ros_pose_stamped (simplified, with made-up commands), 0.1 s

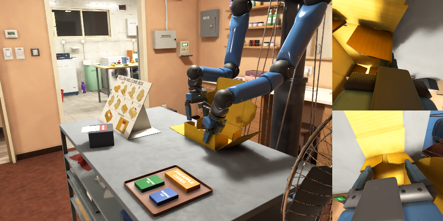R 477 -112 927, 2 14 -99, -100 3 -1, 94. L 567 65 879, -1 -43 -90, 100 -2 0, 7. Base. Camera 1306 894 1316, -52 -81 -26, -84 54 -3
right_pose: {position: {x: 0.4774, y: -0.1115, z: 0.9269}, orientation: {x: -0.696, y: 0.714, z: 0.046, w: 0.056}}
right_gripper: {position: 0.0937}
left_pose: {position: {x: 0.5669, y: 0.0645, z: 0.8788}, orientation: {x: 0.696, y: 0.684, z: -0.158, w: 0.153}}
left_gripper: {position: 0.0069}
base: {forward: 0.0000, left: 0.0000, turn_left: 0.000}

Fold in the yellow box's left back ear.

right_pose: {position: {x: 0.4878, y: -0.1116, z: 0.9206}, orientation: {x: -0.697, y: 0.714, z: 0.050, w: 0.049}}
right_gripper: {position: 0.0935}
left_pose: {position: {x: 0.5664, y: 0.0641, z: 0.8756}, orientation: {x: 0.695, y: 0.685, z: -0.156, w: 0.153}}
left_gripper: {position: 0.0000}
base: {forward: 0.0001, left: 0.0000, turn_left: 0.000}
